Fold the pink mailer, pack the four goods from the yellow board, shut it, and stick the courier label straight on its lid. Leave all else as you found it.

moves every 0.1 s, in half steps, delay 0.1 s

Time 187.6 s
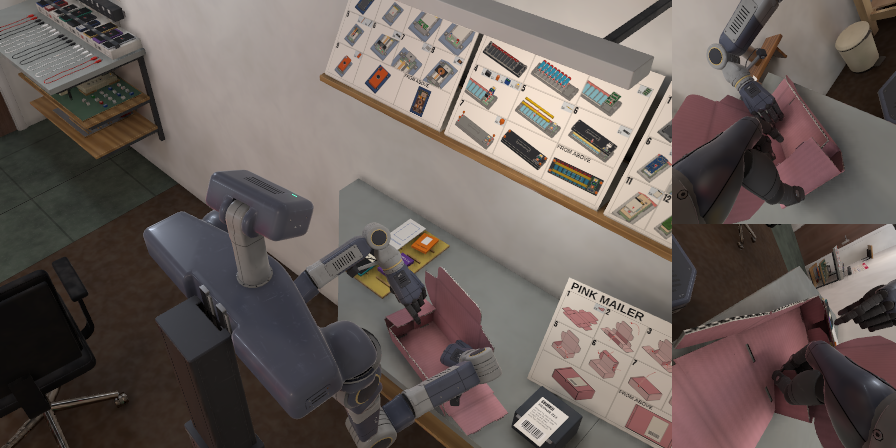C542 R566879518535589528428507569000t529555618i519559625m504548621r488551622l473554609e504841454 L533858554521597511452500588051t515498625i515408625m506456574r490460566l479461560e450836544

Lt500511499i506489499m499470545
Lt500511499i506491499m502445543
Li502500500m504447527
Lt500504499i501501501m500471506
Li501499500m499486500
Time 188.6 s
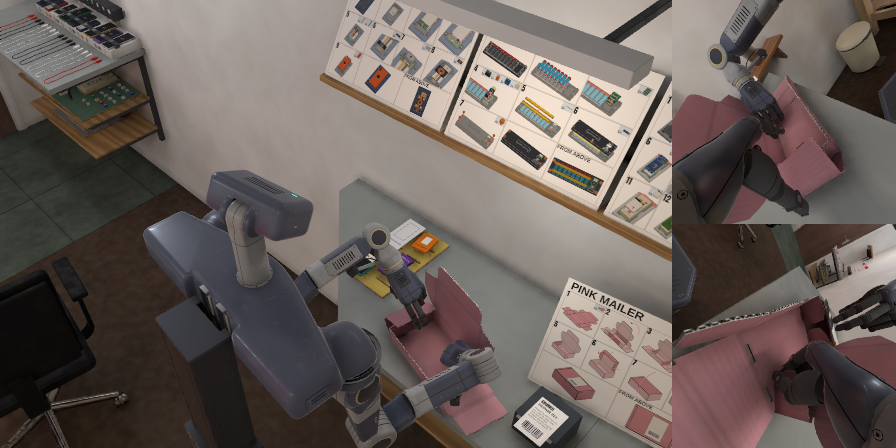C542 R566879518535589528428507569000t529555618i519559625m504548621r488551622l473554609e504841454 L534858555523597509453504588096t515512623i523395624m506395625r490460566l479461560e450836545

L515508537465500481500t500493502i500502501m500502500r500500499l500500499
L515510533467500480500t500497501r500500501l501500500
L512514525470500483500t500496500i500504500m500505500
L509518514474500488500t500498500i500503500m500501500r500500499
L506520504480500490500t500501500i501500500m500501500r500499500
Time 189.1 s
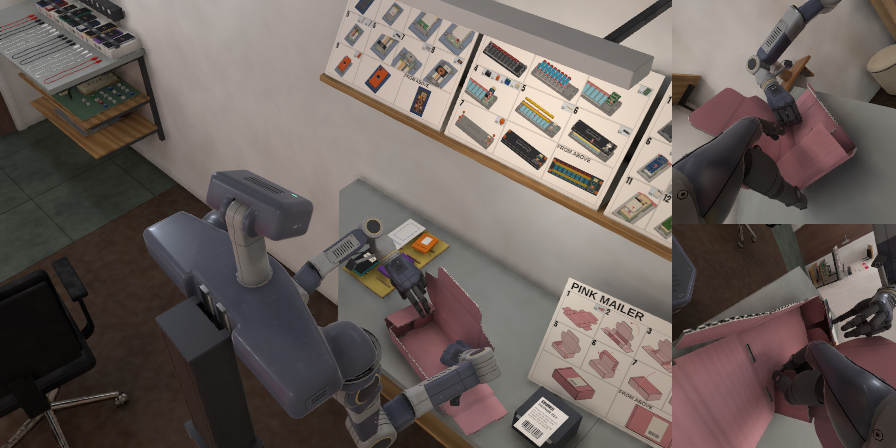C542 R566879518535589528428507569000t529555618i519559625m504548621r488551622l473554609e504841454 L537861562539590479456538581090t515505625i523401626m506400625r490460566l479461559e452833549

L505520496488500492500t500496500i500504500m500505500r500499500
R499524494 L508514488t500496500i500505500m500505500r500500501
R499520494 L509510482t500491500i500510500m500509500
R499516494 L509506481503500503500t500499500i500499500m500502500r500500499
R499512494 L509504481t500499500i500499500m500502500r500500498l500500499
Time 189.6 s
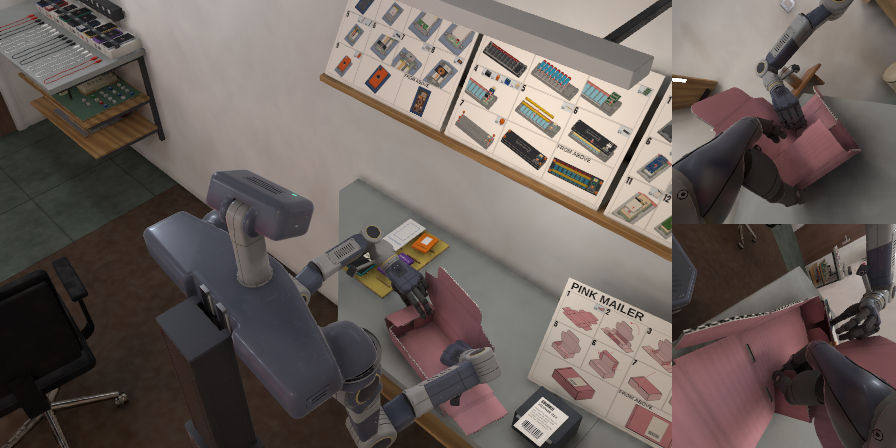C542 R566879518535589528428507569000t529555618i519559625m504548621r488551622l473554609e504841454 L539865560543586472458546578077t515499625i524408626m506407625r490460566l479461559e453834548

R499508494 L508504483505500502500t500498500i500500499m500501500r500500497l500500498
R500506496 L506502484506500504500t500497500i500502500l500500498
L505502487506500504500r500500498
L504504489505500502500t500498500i500501500m500501500l500500499
L504504489505500502500m500501500r500499499
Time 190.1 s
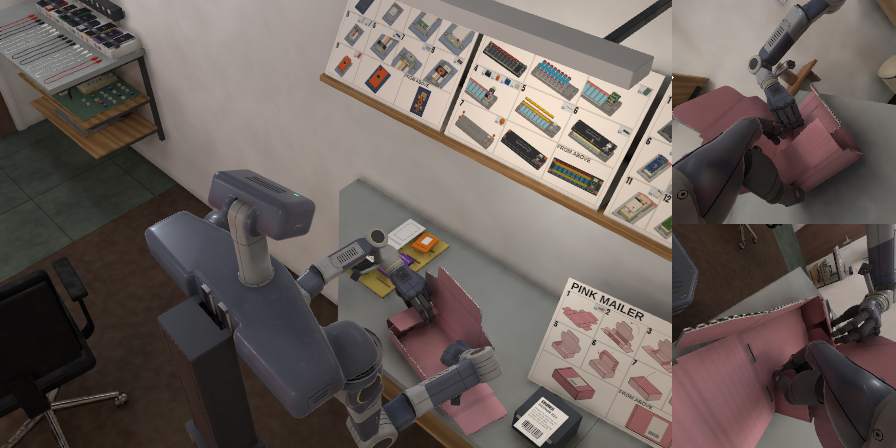C542 R566879517535590527428507569000t529555618i520559625m504548621r488551622l473554609e504841454 L541866557540588476457541580076t515499625i524407626m506408625r490460563l479461557e452834546

L502504490506500504500i500501500
L501506493506500504500t500497500i500501500m500501500
L502506495506500504500m500501500
L502504495506500504500m500501500
L500504496505500502500t500497500i500501500m500502500
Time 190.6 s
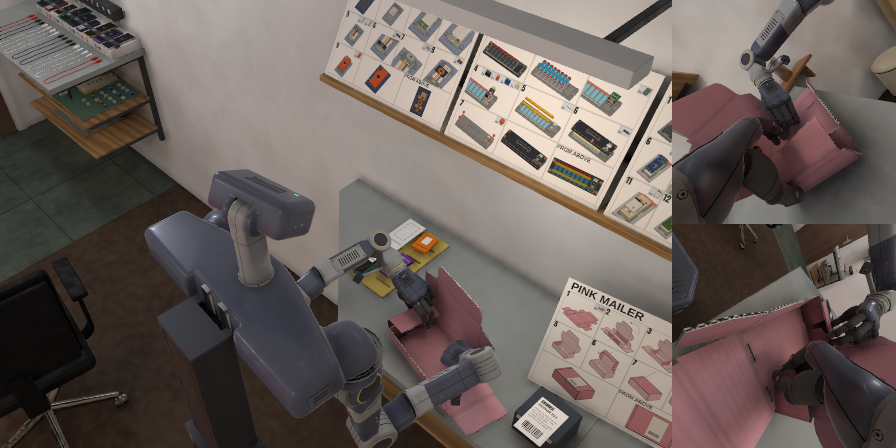C542 R566879517535590527428508569000t529555618i520559625m504548621r488551622l473554609e504841454 L542868555537591482455534583074t515498624i524409625m506409625r490459562l479461557e452834545

Li500501500
Lt500497500
Lt501497500i500502500m500501500
Lt501497500m500501500
Lt501496500m500502500
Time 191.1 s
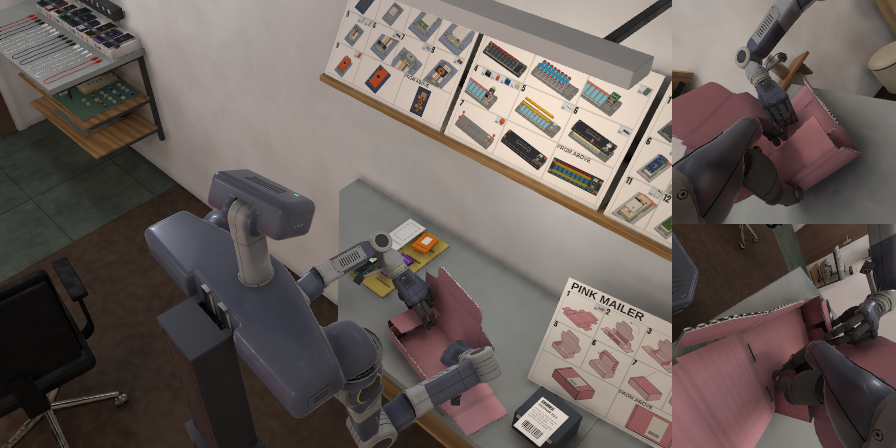C542 R566879517535590527428508569000t529555618i520559625m504548621r488551622l473554609e504841454 L542868555536592483455533583071t515497624i523411625m506411625r490459562l479461557e452835545

Li500501500
Lt500496500i500502500m500502500
Lt500496500m500502500
L498498496
hold
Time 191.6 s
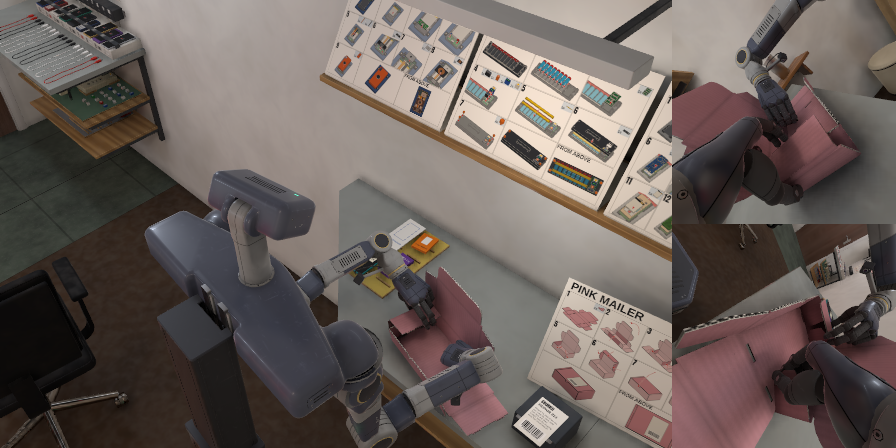C542 R566879517535590527428508569000t529555618i520559625m504548621r488551622l473554609e504841454 L542868555536592483455533583066t515495624i523413625m506414625r490459562l479461557e452835545

R498506496 L500500496
hold
hold
R498504496 L496492502482500491500
L494486505467500482500
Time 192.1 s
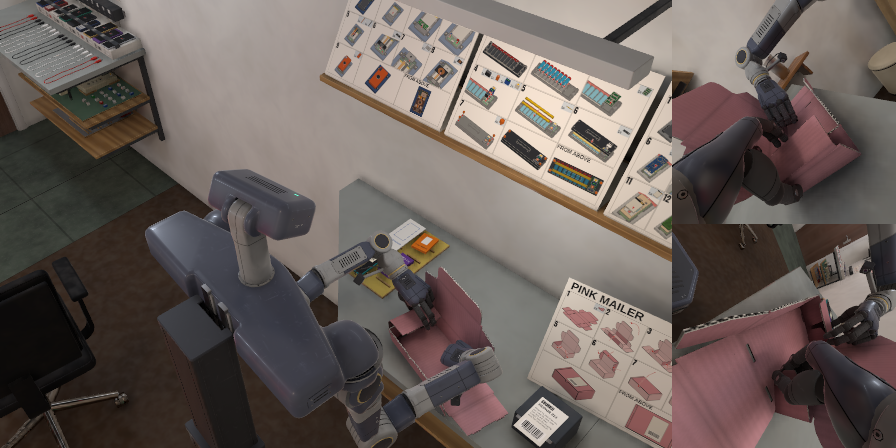C542 R566879517535590527428508569000t529555618i520559625m504548621r488551622l473554609e504841453 L542868555537591482456535583066t515494624i523413625m506414625r490459562l479461557e452835545

R499502498 L496490506475500485500t500499500m500499500r500500502l500500501
Li500499500m500498500r500501503l500500502
R499502498 Lt501500500
Ll500500502
Lr500500501
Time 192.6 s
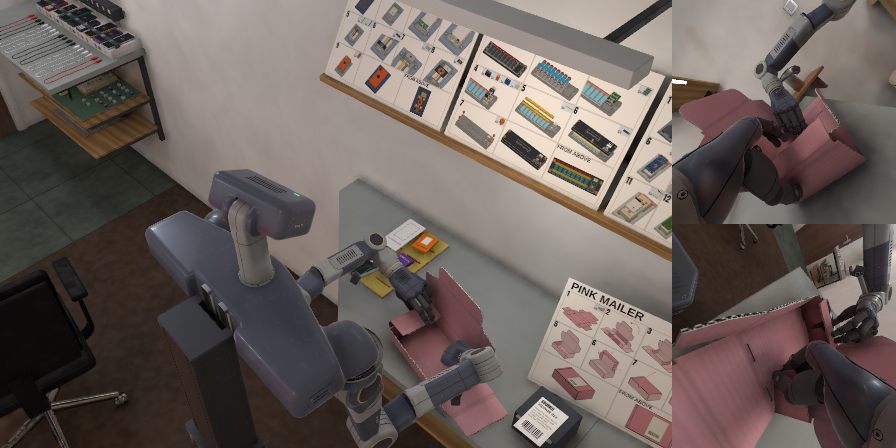C542 R566879517535590527428508569000t530555618i520559625m504548621r488551622l473554609e504841453 L542866555545584469459550577067t515495624i523412625m506413625r490460565l478461559e452834546

hold
Lt500498501
L498500496503500503500t500493500i500503500m500502499r500500499l501500499
L500502496506500504500t500489500i500504500m500504499r500500497l501500497
L502504495506500504500t500487499i500505500m500505499
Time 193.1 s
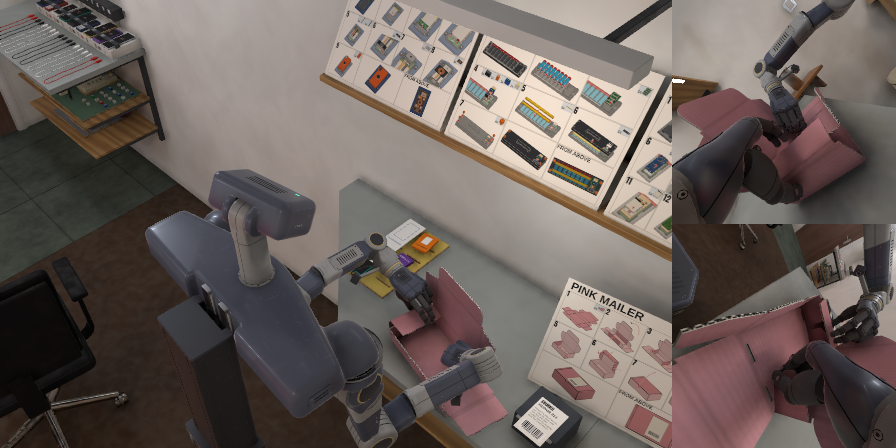C542 R566879517535590527428508569000t530555618i520559625m504548621r488551622l473554609e504841453 L542866555543585471459547578061t515491624i523415625m506415625r490460565l479461558e452834546

L499504494506500504500t500493500i500502500m500502500r500500497l501500497
L499502494509500505500t501493500i500502500m500502500r500500497l500500498
L500502496509500505500t501498500i500499500m500500501r500500497l500500498
L500504496511500504500t501495500i500501500m500501500r500500497l500500498
L500506496511500506500t500498500i500499500m500499500r500500497l500499498
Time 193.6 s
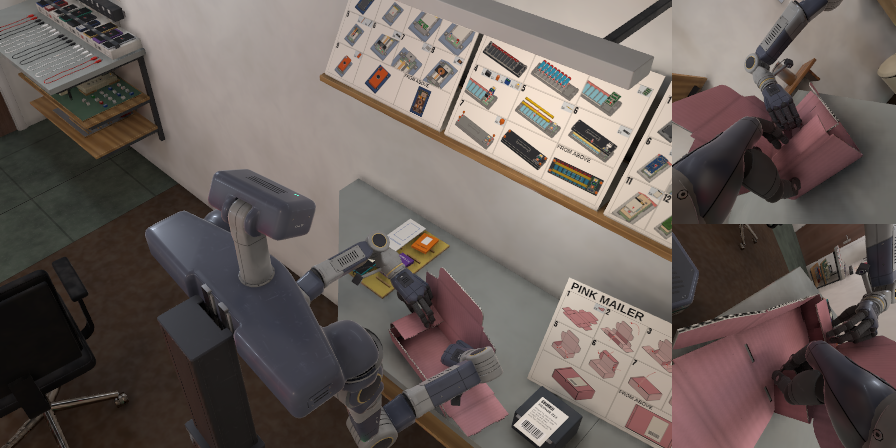C542 R566879517535590527428508569000t530555618i520559625m504548621r488551622l473554609e504841454 L542868555540589478457539581054t515486624i523417625m506417625r491460560l479461555e452835545

L500506496512500508500t500495500i500502500m500501500l500499498
L500506496514500507500t500496500i500501500r499499498l500499498
L501510497515500508500t500494500i500505500m500505500l500499499
L499514498515500508500i500506500r499498500
L498518501514500507500i500507500m500505500r500499501l500500501
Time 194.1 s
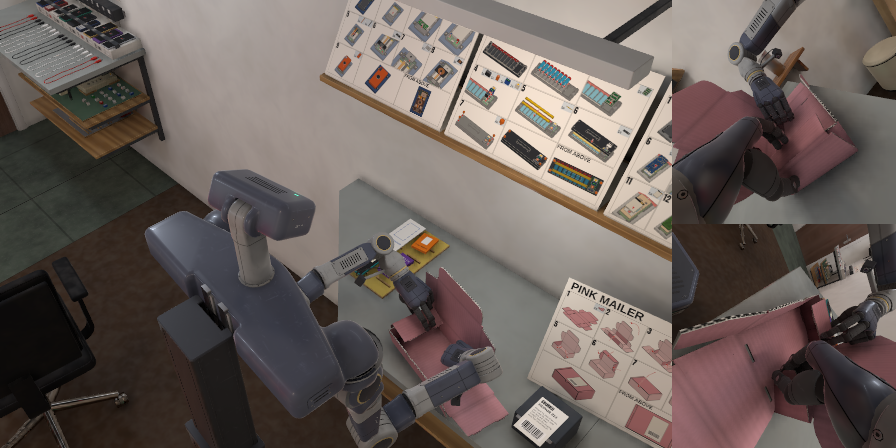C542 R566879517535590527428508569000t530555618i520559625m504548621r488551622l473554609e504841454 L542869554533594489455527585049t515483624i523417625m506419625r490459557l478459552e452835545

L496522502511500506500
R498502501 L497518503507500506500t500497500i500507500m500505500r500500501
Lt500495499m500504500r500500501l501500501
L498498501t500495499i500506500
Lt500495499m500504499
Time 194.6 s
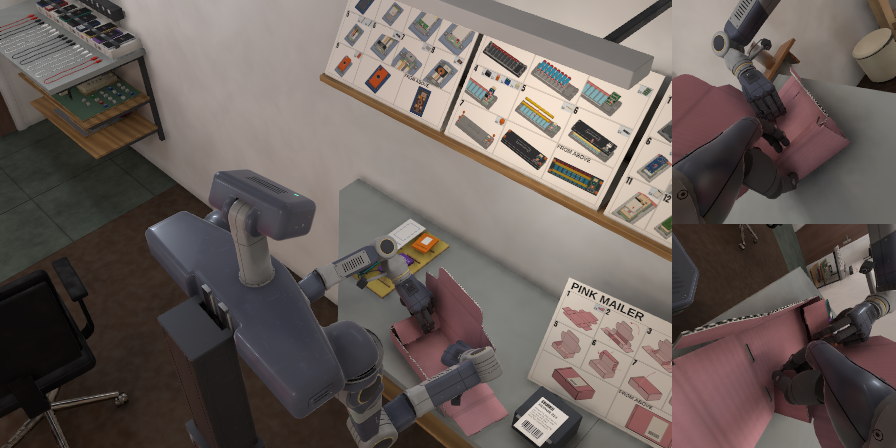C542 R566879517535590527428508569000t530555618i520559625m504548621r488551622l473554609e504841454 L542873555530595495454519587038t515477624i524423626m506425625r490459559l479459554e452835545

Li500506499
Lt500495499m500503499
R497498499 Lm500502500
Lt501494499i500504500m500502500
Lt501493499i500504500m500503500r500499499l500500499
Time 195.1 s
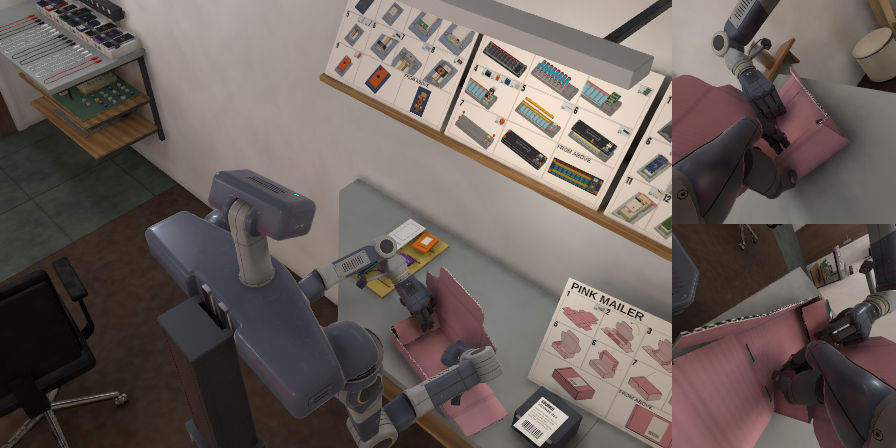C542 R566878517535590527428508569000t530555618i520559625m504548621r488551622l473554609e504841454 L542873555530595495454519587031t515475623i524427625m506429624r490459559l479459554e452835545

Lt501492499i499504500m500503500r500499498
Lt501491498i499504499m500503499l500499498
Lt500491498i500504499m500503499r500499498
Lr500499498
Ll500500499
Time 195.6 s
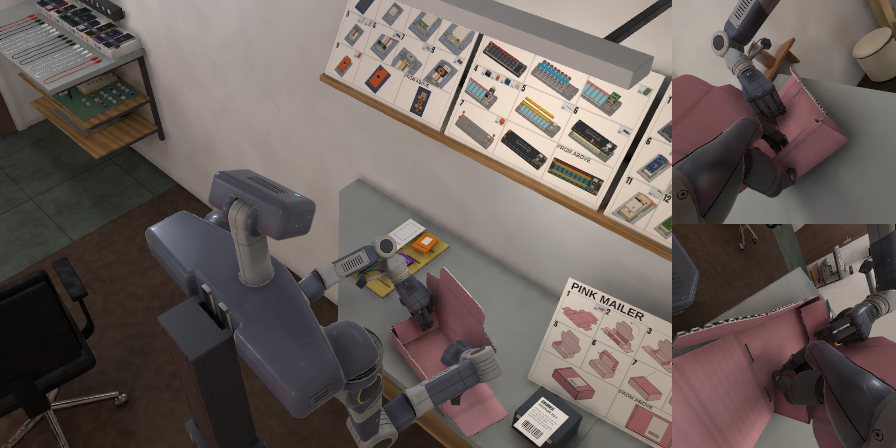C542 R566878517535590527428508569000t530555618i520559625m504547621r488551622l473554609e504841454 L542873555530595495454519587025t515472623i524431625m506433623r490457557l478458552e452835545

hold
Rt491519489i500478491m500501501
R500502500t489512494i500482494m500503502 L498500496t500491498i499503500m500502500
Rt489508496i501485495m500504502
R500500500t489505498i502487496
Rt488503499i501488496m500503501 Lt500494499
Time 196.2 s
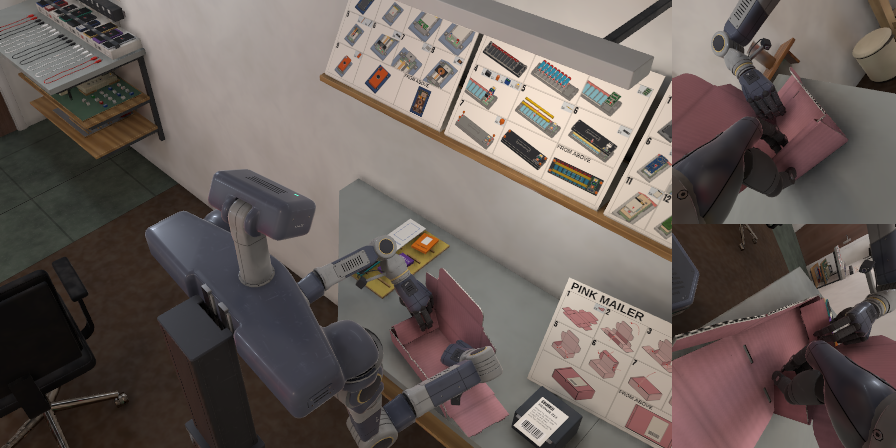C542 R566879517535590527428508569000t529554619i519559626m504550622r488551622l473554609e504841454 L541873555530595495454519587024t515471623i523431625m506433624r490457556l478458551e452835544

Rt488502500i501489497 Lt500496500i500502500
Rt488502500i501490497m500502501 L499498498t500498500i500501500m500500501r500500501
Rt488501500i501491497 Lt500499500i501500500m500499501r500501502l501501502
Ri501492498 Lt499500500r500501503l501501503
Rm500501500 Lm500499500r500501503l501501503
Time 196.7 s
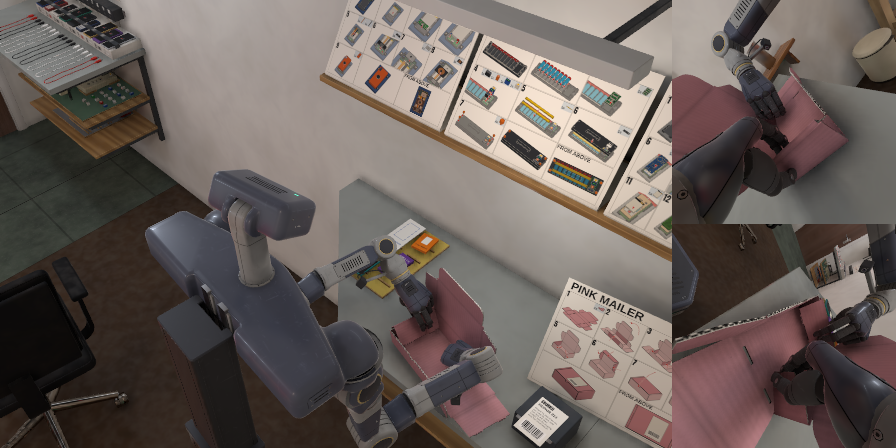C542 R566878517535590527428507569000t529551620i520558626m504553624r488551622l473554609e504841454 L542873555530595495454519587026t515473624i524431625m506433625r490458558l479459552e452835544

Rt488501500i501493498 Lm500499500r500501503l500501503
Rt490502499 Lt500499500r500501503
L498502501t500499500m500499500r500501503l500501502
L497508499t501500500i499500500l500500502
L497514499498502501500r500500502
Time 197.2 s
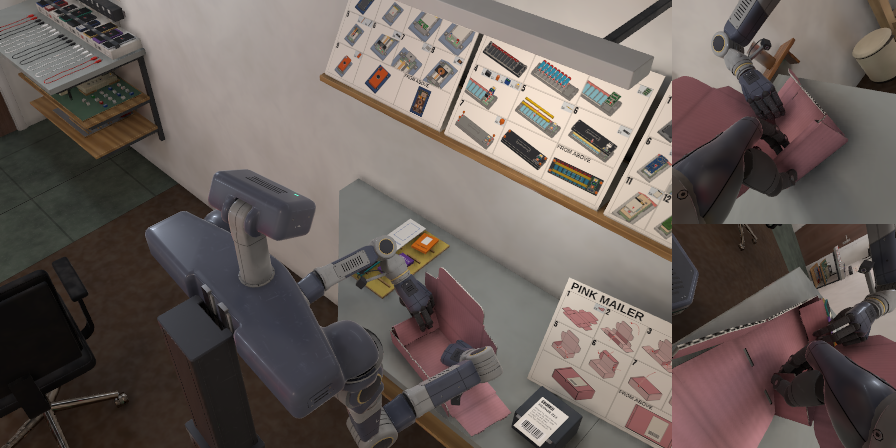C542 R566878517535590527428507569000t527549620i521559626m504554624r488551622l473554609e504841454 L541873555530595495454519587027t515474624i524431625m506432625r490459562l478461556e452835544

Rt491503500i500494498 L497518499498504501500
L498518501l501500501
L496520502501500502500t499500500i501500500
L494524501502500504500t499499500
Rt493503499 L494530501503500505500m500501500
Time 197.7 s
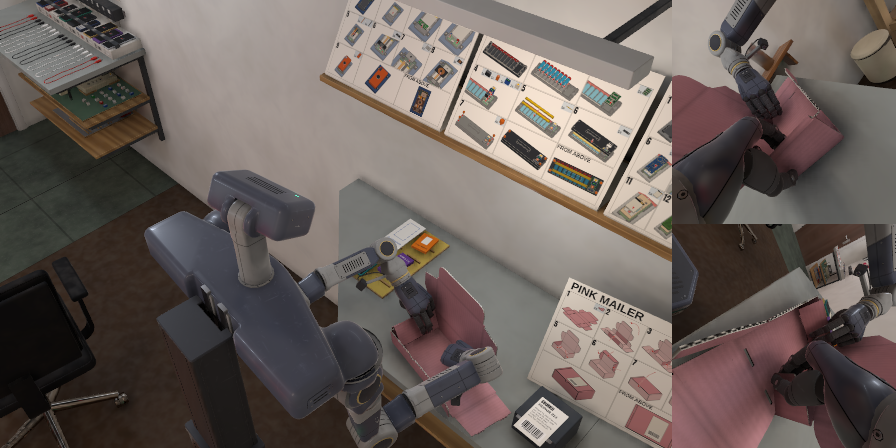C542 R566878517535590527428507569000t527550621i520559626m504554624r488551622l473554609e504841454 L542875555530595494455520587030t515475624i524429626m506431625r490458562l479460558e453835545

L492534502503498505500t500497499i500503499r500501502
Ll500500499
L490532502i499503500r500502503
Lt500495499i499504500m500502500r500502503
Lt500492498i499505499m500503499r500501501l500500498
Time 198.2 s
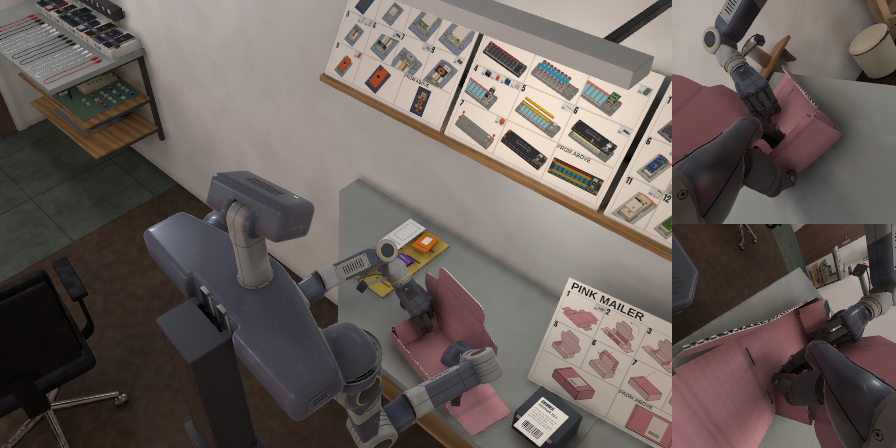C542 R566878517535590527428507569000t527550621i520559626m504554624r488551622l473554609e504841454 L542876555530595497455517588029t515474624i524429625m506431625r490457559l479460557e452835545

Lm500503499r500501499
Lr500500499l501499498
Ll501499498
Lt501492499r500501499l501499498
L489528505497500503500t501487497i499506499m500504499r500502500l500500498
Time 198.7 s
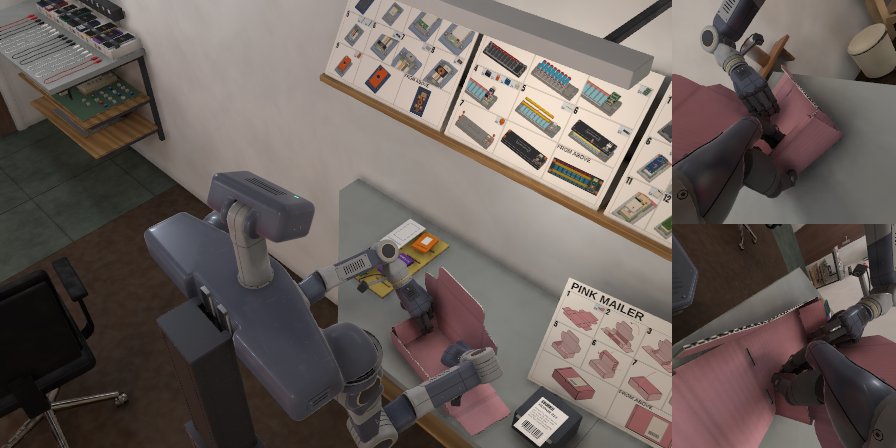C542 R566878517535590527428507569000t527550621i520559626m504554624r488551622l473554609e504841454 L542876555529596498455516588027t515474624i524431625m506433624r489455557l479459554e453835545

L489528505501500506500t503474492i499513497m500510497l500500499
L489526505503498507500t505461483i498520494m499517493
L489526505504498509500t505458480i498521493m499518492l500499499
L487526506506498508500t505458480i497521493m499518492r501501499
L487526506506498508500l500499498
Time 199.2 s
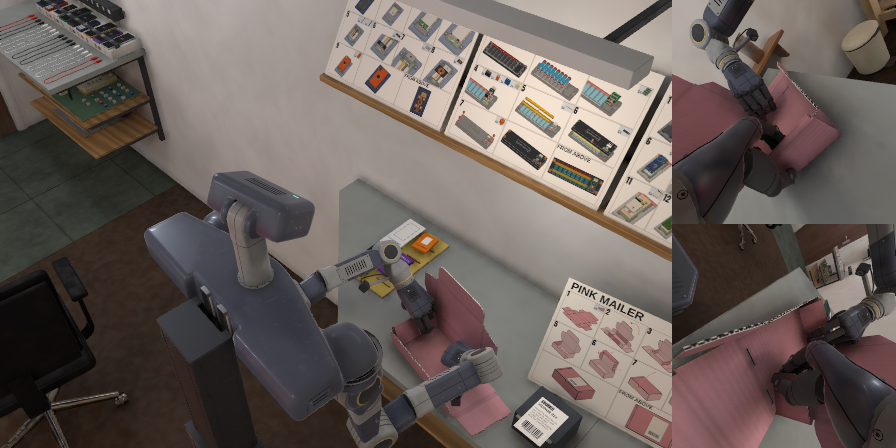C542 R566878517535590527428507569000t527550621i520559626m504554624r488551622l473554609e504841454 L542877555525597504455508589022t515471623i523433625m506434624r489456556l478459552e453835545

L489526505506498508500
L489526505509498509500r500501500
L489524505511498510500
L488526508511500510500
L488526508511500510500
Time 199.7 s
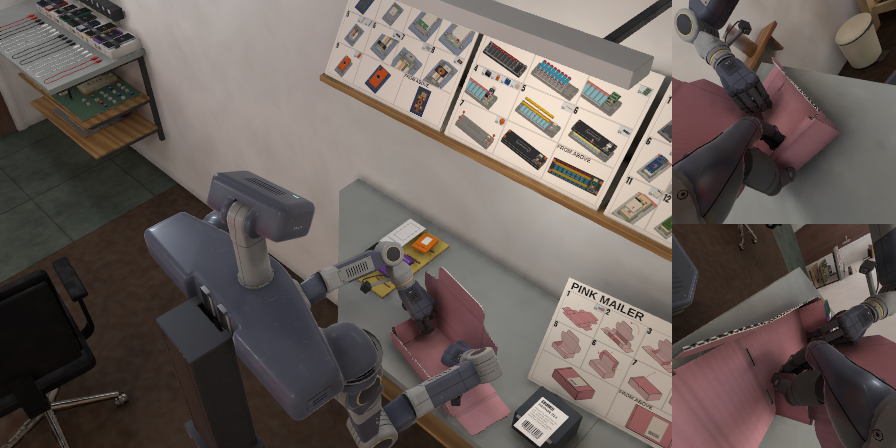C542 R566878517535590527428507569000t527550621i520559626m504554624r488551622l473554609e504841454 L542877555521597510454501589021t515470624i522433625m505434623r490457556l478458551e453834545

L488524508514498511500
L487524506514498511500
L488526508
hold
L488524508505500506500
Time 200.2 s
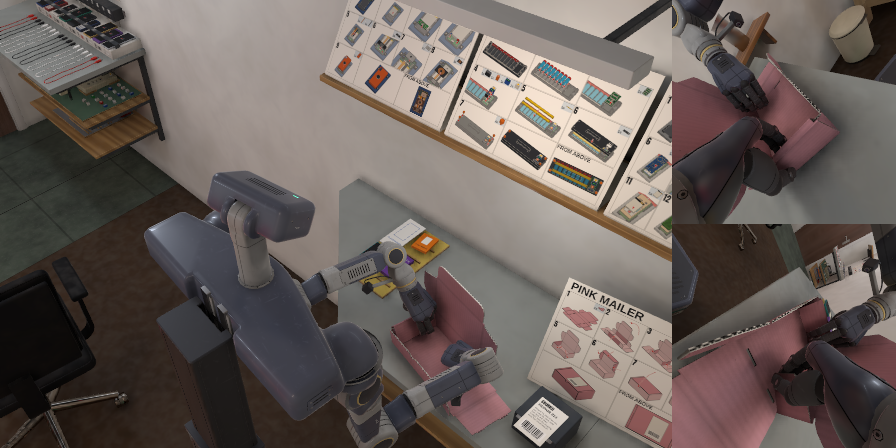C542 R566878517535590527428507569000t527550621i520560626m504554624r488551622l473554609e504841454 L541877556518597515454495588021t515470624i522433624m505434623r490457556l478458551e454834545

hold
hold
L489518510492500502500t504470488i499515496m500513496
L487510510479500497500t501491498i500504499m500504499
L489502510475500494500t500501500i500499500m500499500
L493494508473500490500t500503500i500499500m500498500
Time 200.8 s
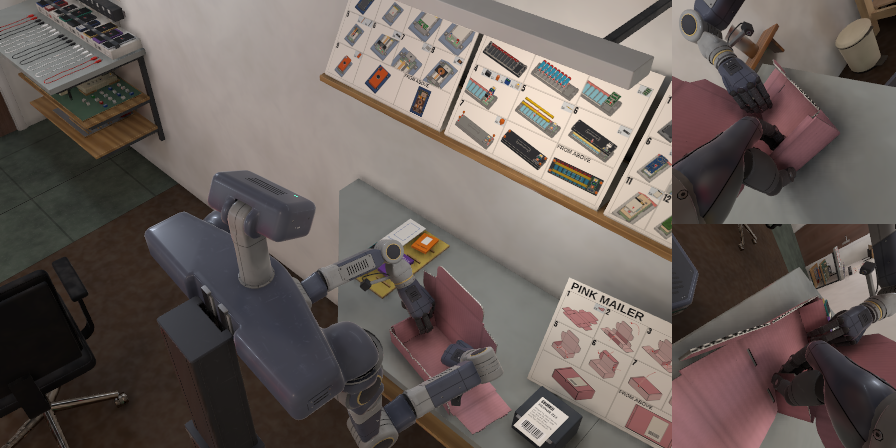C542 R566878517535590527428507569000t527550621i520560626m504554624r488551622l473554609e504841454 L541877556521598504454506588023t515471624i522432625m505434624r490457556l478458551e454834545

L496488506471500489500t500503500i500498500m500497500
L497486503471500489500t500504500i500497500m500496500
L498498501481500493500t500508500i500493500m501493501r500502504l500501501
L497512499i501492500m501493501r500501503l501502505
L497518499t500504500i502493500m501496501r500502507l501501504
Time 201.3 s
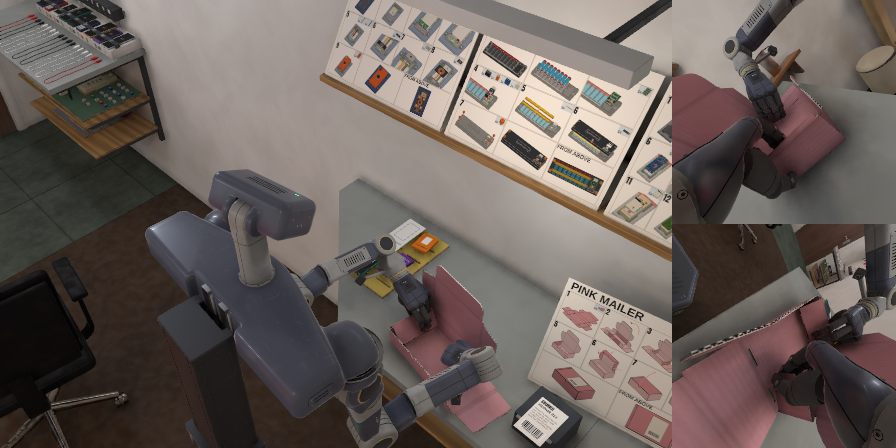C542 R566878517535590527428507569000t526550621i520560626m504554624r488551622l473554609e504841454 L541875557529594483456529585040t515480624i523423625m506426624r490458558l478459552e454833547

L497524497i501497500m500500501r500500506l501501506
L497532497i500502500r500501506
L497538497i500505500m500502500r500501506l501501504
L497538497r500501507l500500502
L494538496i500504500r500501508
